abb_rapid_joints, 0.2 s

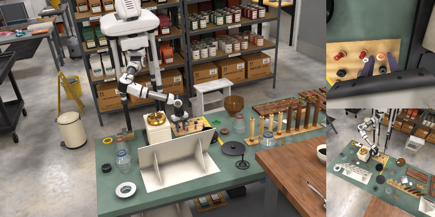R joints 28 88 -110 98 -95 71 -119, 709 167 21, -2 -1 -100, 17 -98 0, 37. Torso joints 676. Base. Camera 2341 -200 1117, -87 14 -48, 22 97 -12
MoveAbsJ [28.2,87.6,-110.4,98.4,-94.8,70.8,-118.7], vmax, fine, tool0;
g_MoveTo 36.8;
Set_torso [675.9];
Set_base [0.0,0.0,0.0];

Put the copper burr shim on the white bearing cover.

MoveAbsJ [28.3,87.5,-110.5,98.2,-95.0,70.6,-118.8], vmax, fine, tool0;
g_MoveTo 0.0;
